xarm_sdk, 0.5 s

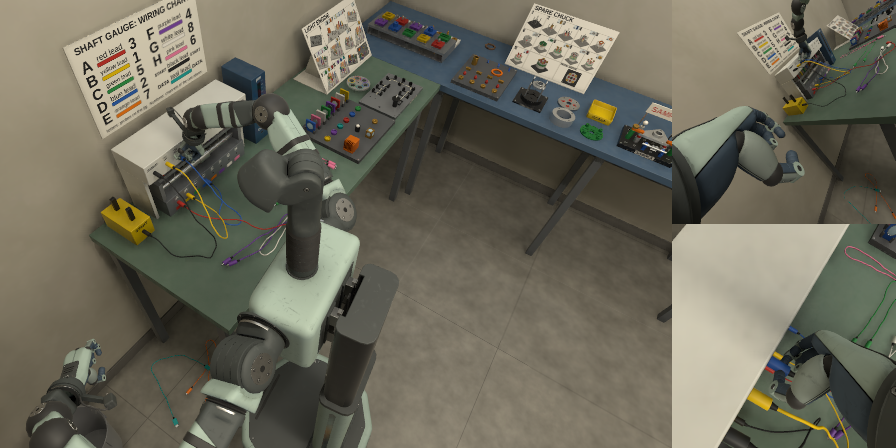R 635 -317 1078, 49 53 -69, -15 -73 -67, 2, tips 13 28 90, 15 48 91, 5 38 52, -9 36 47. L 391 302 1101, 5 -41 -91, -66 67 -33, 14, tips 14 -21 90, 14 -58 92, 5 -37 62, -8 -34 56. Base. Camera -157 462 2106, 19 -59 -79, -91 -40 8
right.set_servo_cartesian([635.2, -317.2, 1077.7, -136.0, -16.1, -26.6])
right.set_gripper_position(23)
right.move_thumb(13.2, 28.3, 89.8)
right.move_index(15.4, 48.1, 91.2)
right.move_middle(5.4, 38.0, 52.4)
right.move_ring(-8.8, 36.0, 47.1)
left.set_servo_cartesian([391.2, 302.0, 1100.5, -159.9, -14.0, -140.2])
left.set_gripper_position(145)
left.move_thumb(14.2, -21.1, 90.3)
left.move_index(14.1, -58.1, 91.6)
left.move_middle(4.6, -36.7, 62.3)
left.move_ring(-8.2, -33.6, 55.6)
base.move(0.0, 0.0, 0.0)

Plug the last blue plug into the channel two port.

right.set_servo_cartesian([636.1, -317.4, 1077.8, -135.8, -16.5, -26.5])
right.set_gripper_position(0)
right.move_thumb(17.6, 44.1, 81.8)
right.move_index(19.0, 32.0, 80.7)
right.move_ring(-8.8, 36.1, 47.1)
left.set_servo_cartesian([392.3, 302.2, 1100.0, -159.9, -14.0, -140.2])
left.set_gripper_position(140)
left.move_thumb(14.3, -21.0, 90.3)
left.move_index(13.9, -58.0, 91.2)
left.move_middle(4.6, -36.9, 62.5)
left.move_ring(-8.2, -33.3, 55.6)
base.move(0.2, -0.1, 0.0)
